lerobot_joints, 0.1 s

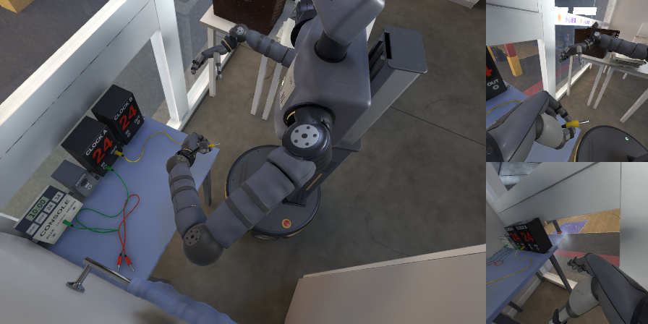R joints -16 19 23 106 79 -67 0, 416 -270 91, 5 81 -58, 100 -7 0, 96, tips 15 -12 123, 21 106 124, 4 106 125, -13 107 122, -28 104 102. L joints 66 51 -106 107 123 -31 -24, 345 69 90, -55 -33 -77, -53 85 1, 1, tips 16 -35 123, 16 -58 124, 7 -45 62, -10 -42 56, -22 -41 51. Torso joints 634. Base. Camera 232 559 1052, -2 -42 -91, -99 -14 9
{"right_j1.pos": -15.6, "right_j2.pos": 19.0, "right_j3.pos": 22.9, "right_j4.pos": 106.2, "right_j5.pos": 79.0, "right_j6.pos": -66.7, "right_j7.pos": -0.4, "right_grip.pos": 100, "right_thumb_x.pos": 15.0, "right_thumb_y.pos": -12.0, "right_thumb_z.pos": 123.1, "right_index_x.pos": 21.1, "right_index_y.pos": 105.6, "right_index_z.pos": 124.2, "right_middle_x.pos": 4.0, "right_middle_y.pos": 106.3, "right_middle_z.pos": 125.3, "right_ring_x.pos": -12.5, "right_ring_y.pos": 106.7, "right_ring_z.pos": 121.6, "right_little_x.pos": -28.1, "right_little_y.pos": 104.4, "right_little_z.pos": 102.2, "left_j1.pos": 66.3, "left_j2.pos": 50.5, "left_j3.pos": -105.5, "left_j4.pos": 106.5, "left_j5.pos": 123.4, "left_j6.pos": -31.0, "left_j7.pos": -24.2, "left_grip.pos": 1, "left_thumb_x.pos": 15.6, "left_thumb_y.pos": -34.8, "left_thumb_z.pos": 123.3, "left_index_x.pos": 16.0, "left_index_y.pos": -57.6, "left_index_z.pos": 124.3, "left_middle_x.pos": 6.6, "left_middle_y.pos": -44.5, "left_middle_z.pos": 62.4, "left_ring_x.pos": -10.2, "left_ring_y.pos": -42.3, "left_ring_z.pos": 56.0, "left_little_x.pos": -21.9, "left_little_y.pos": -41.2, "left_little_z.pos": 51.1, "t1.pos": 634.2, "forward.pos": 0.0, "left.pos": 0.0, "turn_left.pos": 0.0}

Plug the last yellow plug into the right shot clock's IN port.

{"right_j1.pos": -15.6, "right_j2.pos": 19.0, "right_j3.pos": 22.9, "right_j4.pos": 106.2, "right_j5.pos": 79.0, "right_j6.pos": -66.7, "right_j7.pos": -0.4, "right_grip.pos": 100, "right_thumb_x.pos": 14.9, "right_thumb_y.pos": -12.0, "right_thumb_z.pos": 123.1, "right_index_x.pos": 21.1, "right_index_y.pos": 105.6, "right_index_z.pos": 124.3, "right_middle_x.pos": 3.9, "right_middle_y.pos": 106.3, "right_middle_z.pos": 125.3, "right_ring_x.pos": -12.6, "right_ring_y.pos": 106.7, "right_ring_z.pos": 121.6, "right_little_x.pos": -28.2, "right_little_y.pos": 104.3, "right_little_z.pos": 102.2, "left_j1.pos": 67.2, "left_j2.pos": 50.8, "left_j3.pos": -105.8, "left_j4.pos": 107.1, "left_j5.pos": 123.7, "left_j6.pos": -31.3, "left_j7.pos": -23.7, "left_grip.pos": 0, "left_thumb_x.pos": 17.2, "left_thumb_y.pos": -42.0, "left_thumb_z.pos": 121.2, "left_index_x.pos": 17.0, "left_index_y.pos": -51.2, "left_index_z.pos": 122.3, "left_middle_x.pos": 6.6, "left_middle_y.pos": -44.6, "left_middle_z.pos": 62.2, "left_ring_x.pos": -10.7, "left_ring_y.pos": -42.8, "left_ring_z.pos": 55.4, "left_little_x.pos": -21.4, "left_little_y.pos": -40.8, "left_little_z.pos": 51.4, "t1.pos": 634.1, "forward.pos": 0.0, "left.pos": 0.0, "turn_left.pos": 0.0}
